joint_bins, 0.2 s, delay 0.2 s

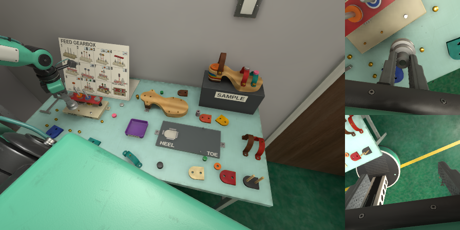R joints 148 61 -120 97 -62 108 -147, 495 -412 522, 0 0 -100, 0 -100 0, 110. L joints 11 116 -50 106 110 -49 -34, 336 665 150, 0 0 -100, -47 -88 0, 19. Torso joints 675. Base. Head 27 52. Camera 120 35 659, 55 28 -79, 46 -89 0

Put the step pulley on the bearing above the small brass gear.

128 128 128 128 128 128 128 255 117 114 162 108 121 102 129 0 128 128 128 128 128 128
